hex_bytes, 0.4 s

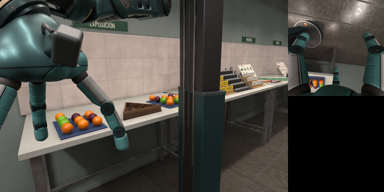R -118 104 189, 0 100 0, -97 0 -24, 148, tips 0 -84 153, 73 42 153, -73 42 153. Base. Camera 323, -1 19 98, 100 4 0

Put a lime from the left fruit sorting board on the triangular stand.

8008008008008008000008008008008008008008008008007F4800763
